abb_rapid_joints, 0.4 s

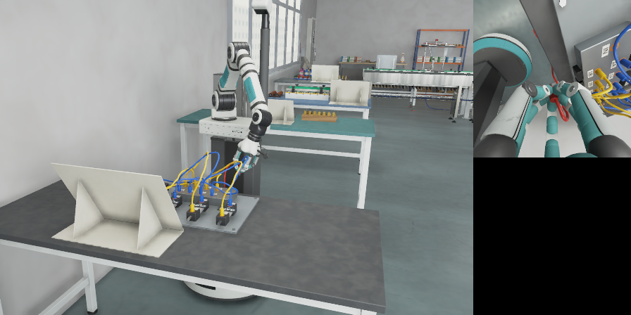R joints -45 35 101 -23 55 129, 476 300 934, 12 -34 -93, 34 -87 36, 10, tips 0 -11 145, 12 -4 146, 9 11 145, -7 10 146, -10 -3 146. Torso joints 704. Base. Camera 2033 1016 1499, -87 -41 -29, -43 90 1
MoveAbsJ [-44.8,35.4,101.1,-23.4,55.1,129.3], vmax, fine, tool0;
g_MoveTo 9.5;
Set_thumb [0.0,-11.3,145.4];
Set_index [12.2,-3.6,146.0];
Set_middle [8.8,11.4,145.5];
Set_ring [-7.4,10.2,146.0];
Set_little [-10.1,-3.4,146.1];
Set_torso [703.8];
Set_base [0.0,0.0,0.0];

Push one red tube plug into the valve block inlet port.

MoveAbsJ [-39.7,45.0,86.9,-23.7,57.6,123.2], vmax, fine, tool0;
g_MoveTo 14.5;
Set_thumb [2.0,8.7,132.4];
Set_index [-21.7,7.4,116.1];
Set_middle [-12.1,-12.6,122.5];
Set_ring [13.8,-14.5,120.9];
Set_little [21.9,5.8,118.0];
Set_base [0.2,-0.2,0.0];
